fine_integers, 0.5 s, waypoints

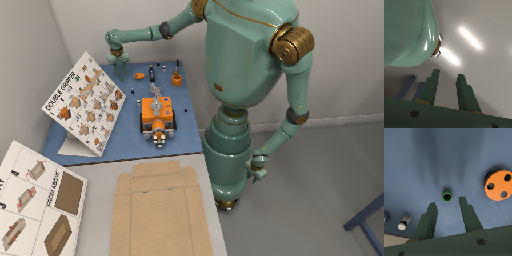R 397 -545 860, 0 0 -100, -97 24 0, 37. L 73 282 483, 0 0 -100, 2 100 0, 30. Base. Camera 823 641 1638, -45 -54 -71, -79 61 3
39744,-54521,85976,-19361,24696,-33,3740,7335,28241,48276,-248,-31393,-20,2954,0,0,0

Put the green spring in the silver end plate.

39846,-54604,81726,-19354,24697,-17,3740,7327,28243,48285,-248,-31393,-18,2954,13,-7,4
